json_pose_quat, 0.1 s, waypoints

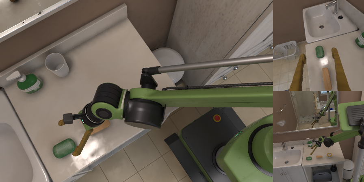R 478 617 158, 5 64 -76, 100 -7 0, 96. Camera 300 467 1025, 22 -14 -97, -54 -84 0
{"arm": {"position": [0.478, 0.617, 0.158], "rotation": [0.233, -0.686, -0.641, -0.252], "gripper": 0.096}}

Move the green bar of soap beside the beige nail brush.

{"done": true}
